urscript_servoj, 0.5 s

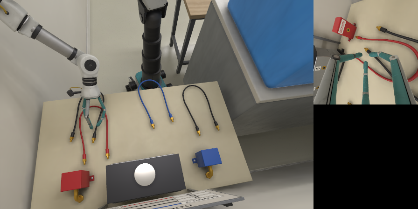R joints 35 92 -98 126 -16 -55 -56, 406 -503 932, 62 -33 -71, -62 33 -71, 26, tips 0 -19 200, 17 10 200, -17 10 200. Torso joints 506. Base. Camera 731 -354 1716, -35 21 -91, 42 90 5
servoj([0.6160, 1.6053, -1.7053, 2.1979, -0.2832, -0.9651, -0.9708])
rq_move(216)
set_thumb([0.000, -0.019, 0.200])
set_index([0.017, 0.010, 0.200])
set_middle([-0.017, 0.010, 0.200])
set_torso([0.506])
set_base([0.000, 0.000, 0.0000])

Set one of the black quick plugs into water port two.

servoj([0.6191, 1.5236, -1.6902, 2.0407, -0.2732, -0.8892, -0.9569])
rq_move(217)
set_thumb([0.000, -0.020, 0.200])
